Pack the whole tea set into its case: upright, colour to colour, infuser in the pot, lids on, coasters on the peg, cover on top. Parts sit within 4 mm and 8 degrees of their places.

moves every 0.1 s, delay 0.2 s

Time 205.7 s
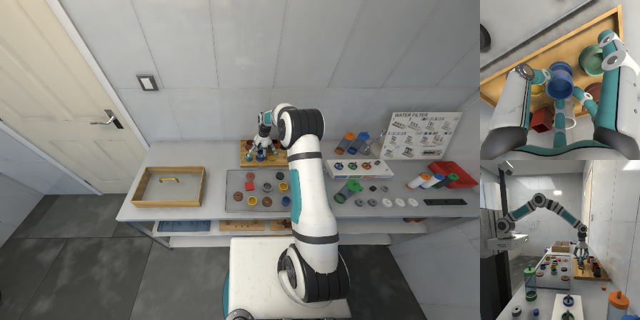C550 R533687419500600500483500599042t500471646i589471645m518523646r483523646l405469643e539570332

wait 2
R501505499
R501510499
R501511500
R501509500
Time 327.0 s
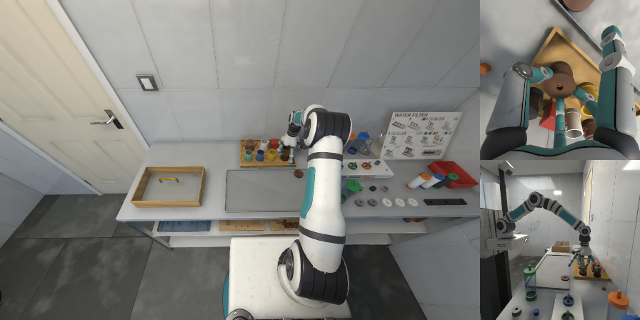C550 R573688419500600500404500526050t500467646i594470644m520527646r481527646l410471644e557572333

R501511499
R500511499
R500508499
R500503499
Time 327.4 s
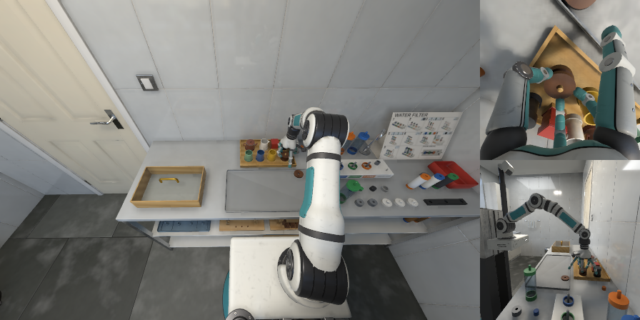C550 R573693419500600500404500526050t500467646i594470644m520527646r481527646l410471644e557575334

R501500499
hold
hold
hold
Rt500504499m498497499r502498499
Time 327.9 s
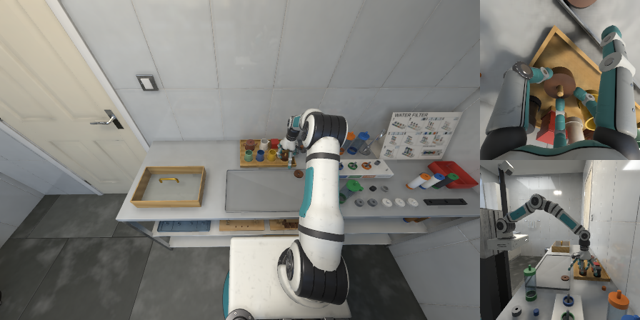C550 R573695419500600500404500526052t500466646i594470644m520527646r480527646l410471644e557576335

Rt500499500m500500501r500499500
Rm500501500r500501500
Rt500499500m501501500r499501500
hold
Rt500499500i501500499m501501500r499501500l498499499
Rt500496500m502503500r498503500
hold
R500499499i508497495l491497495
Rt500498500i513495491m501502500r499502500l485495491
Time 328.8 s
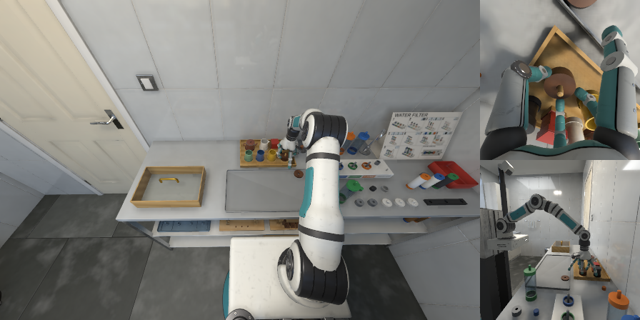C550 R573695419500600500404500526057t500463646i594470643m522530646r479530646l409470644e557576335

Ri512495491l484495490
Ri510496492m501501500
Ri508498494l492497493
Rr499501500l494498495
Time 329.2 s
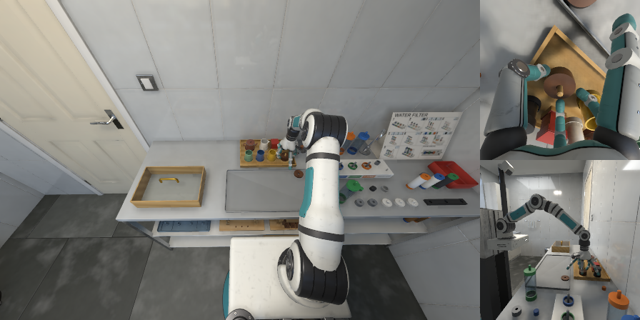C550 R573695419500600500404500526062t500461646i606465635m523532646r477532646l395466635e557576335

R501493498t500499500i503499497m501501500
R501484498
R505478491500496500500i503499497
R511479479500491500500t500499500
